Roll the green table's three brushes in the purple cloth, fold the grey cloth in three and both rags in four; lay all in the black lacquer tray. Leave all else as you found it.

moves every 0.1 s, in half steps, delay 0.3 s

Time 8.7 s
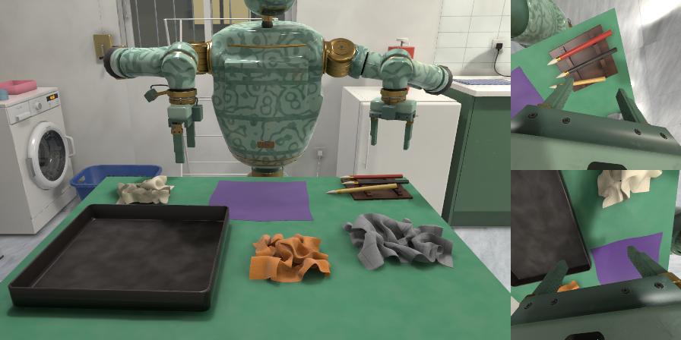C521 R454575482500600500506500600110e402524532 L591582514506600502580497440073e638542562

L475522494503538495495
L473520497504538497500
L473522497502536498495
L475522496502536498500
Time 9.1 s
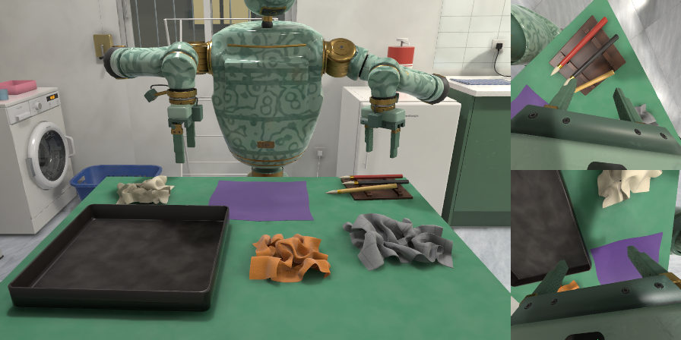C521 R453575482500600500506500600110e402524532 L585587512509600502559496420063e635548557

L477520496502536498495e485514482
L477518496502534498500e487506484
L477518496502532498494e485508484
L477518496502530498500e483514485
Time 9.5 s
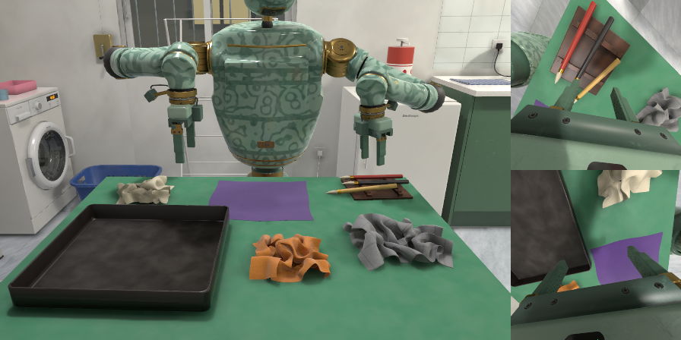C521 R454575482500600500506500600110e402524532 L579592511511599501534497406053e630554552

L479518498502530498495
L481516497500526498500
L483514497500524498495e490506490
L484512499502522500500
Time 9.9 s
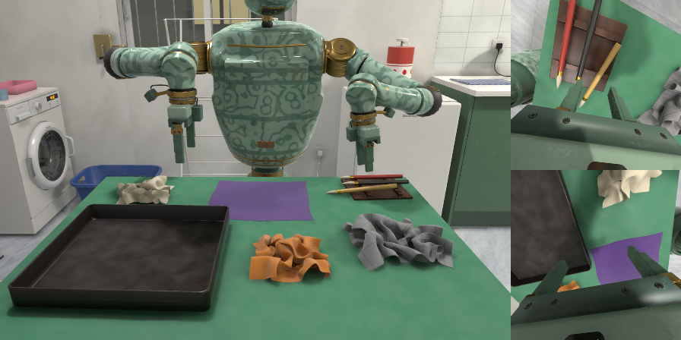C521 R453575482500600500506500600110e402524533 L574596510514599500510499401042e627556548

L487510498502520500495
L489508498500516500500
L492506499500512500500
L494502501
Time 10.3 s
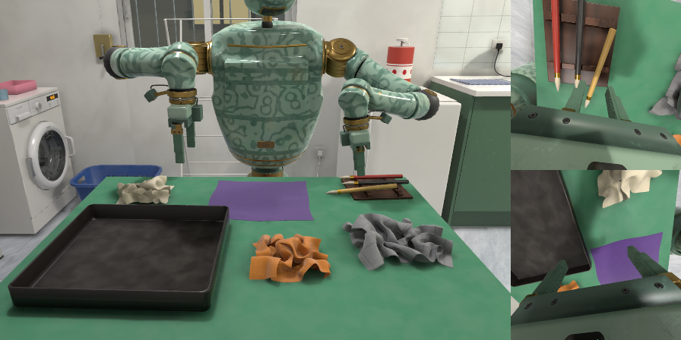C521 R453575482500600500506500600110e402524532 L571599509515599499492500400032e624558546

L498500500500502498500
hold
L500500500500500500500
hold
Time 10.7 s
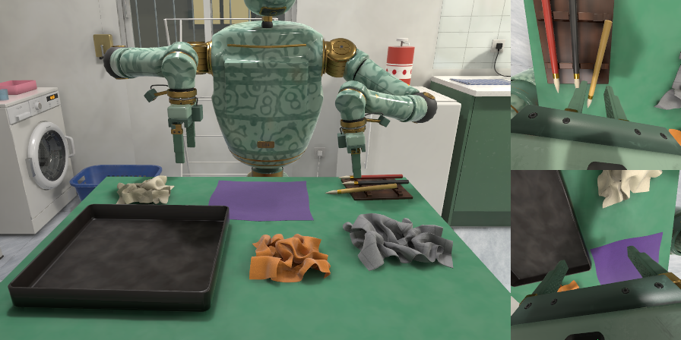C521 R453575482500600500506500600110e402524532 L569601509515599498484500401032e622560545

L500500502
L502508502
L504520501
L506530501
L507536503
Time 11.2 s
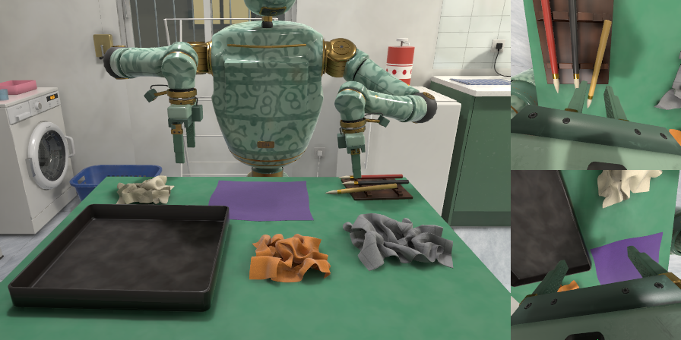C521 R453575482500600500506500600110e402524532 L569601509515599498484500401032e622560545

L507536503
L506534501e494530521
L504526501
L502516502
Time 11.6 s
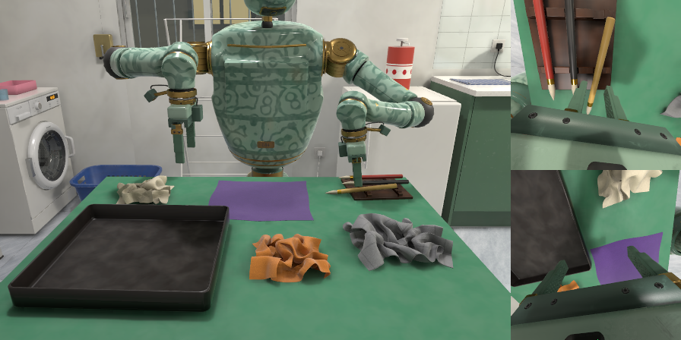C521 R453575482500600500506500600110e402524532 L570608509515599498484500401032e622565548

L502508502
hold
hold
hold
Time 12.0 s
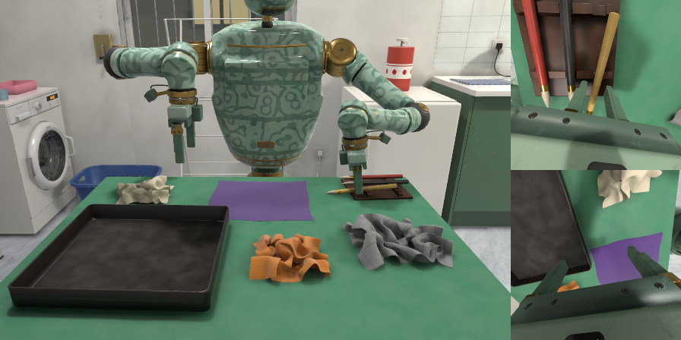C521 R453575482500600500506500600110e402524532 L571613509515599498484500401032e621569552

L500498500500500500483
hold
hold
hold
L500500500500500500485
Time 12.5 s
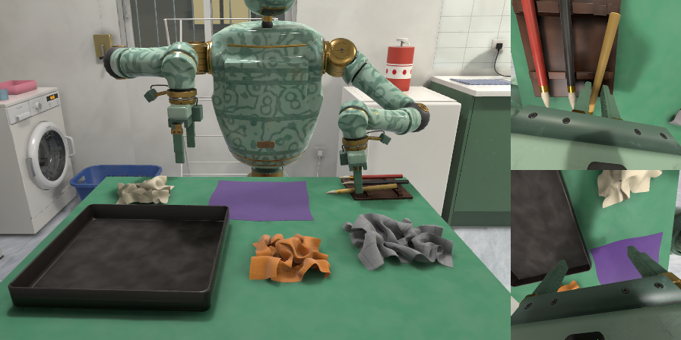C521 R453575482500600500506500600110e402524532 L572613509515599498484500401015e621570552

hold
hold
hold
hold
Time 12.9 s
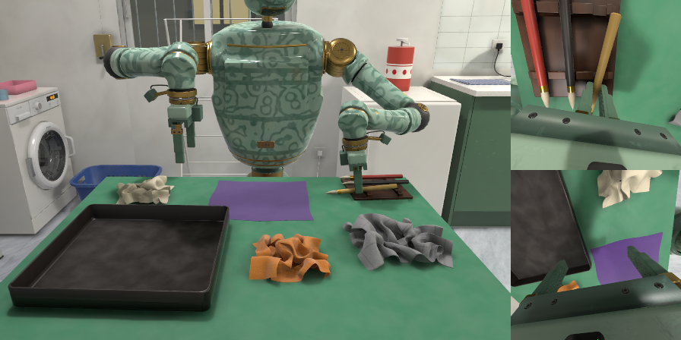C521 R453575482500600500506500600110e402524532 L572613509515599498484500401012e621570552

hold
L498486500
L496470501
L494460501
L494458501
L494464499
L490474500
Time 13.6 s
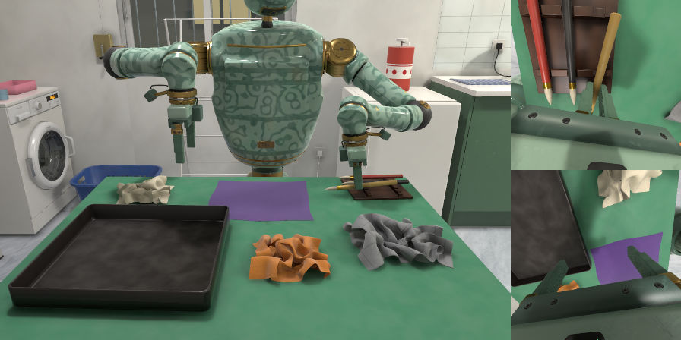C521 R453575482500600500506500600110e402524532 L571609509515599498484500401012e621567551

L479486498
L469494495500500502500
L456498490501498504500
L441498488499496506500
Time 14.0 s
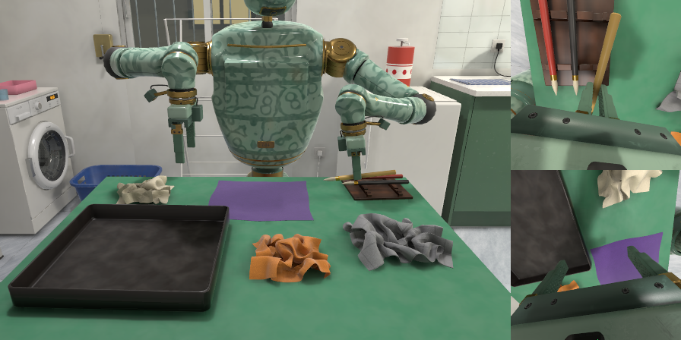C521 R454575482500600500506500600110e402524532 L569602509515599498484500401012e622562546

L429498486499496508500
L418498484501496508500
L409498481501496508500
L405498480500494510500
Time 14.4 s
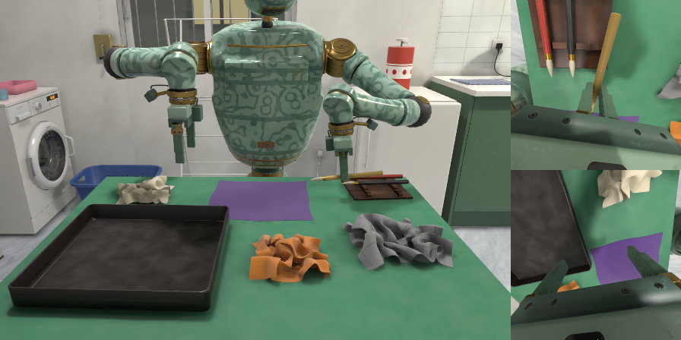C521 R454575482500600500506500600110e402524532 L558602506512599498486500401012e616562539

L405498482500494510500
L405500482499496508500
L408500484499496508500e421514475
L414498485499496508500e424516483
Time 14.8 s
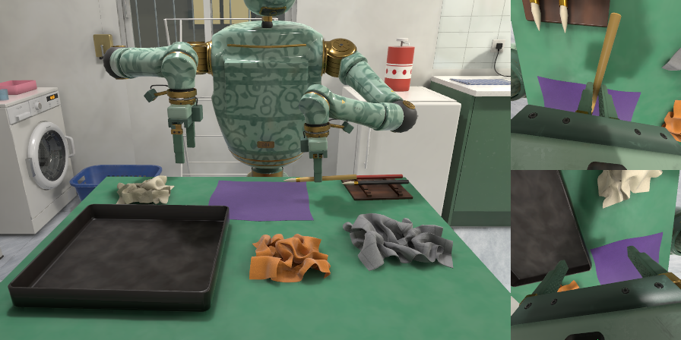C521 R453575482500600500506500600110e402524532 L538602502506600500490501400012e602563529

L425498487e431510488
L435500489499498504500
L442506494
L448514495
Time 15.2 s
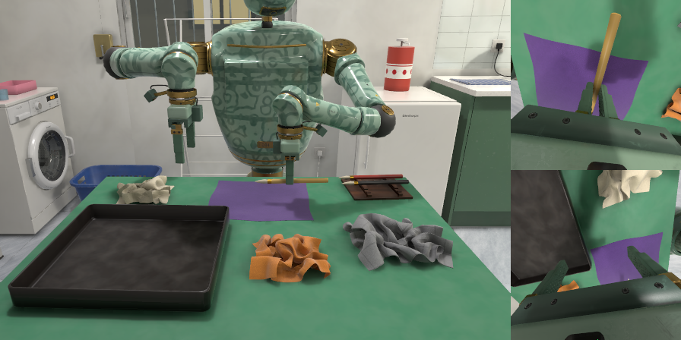C521 R453575482500600500506500600110e402524532 L518602498501600501493501400012e585565523

L455522496
L461526497
L467526498
L475520498e471520511
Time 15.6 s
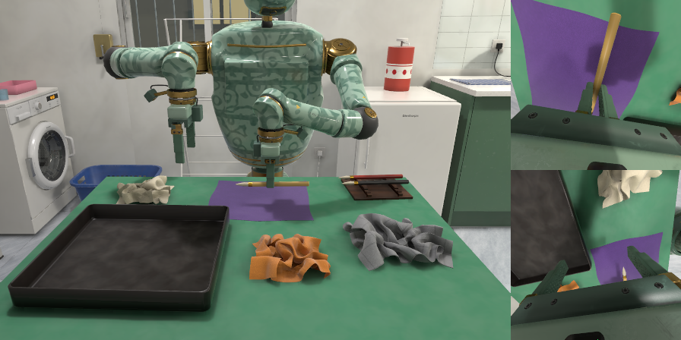C521 R453575482500600500506500600110e402524533 L506604497500600501493501400012e572566522

L488512500
hold
hold
hold
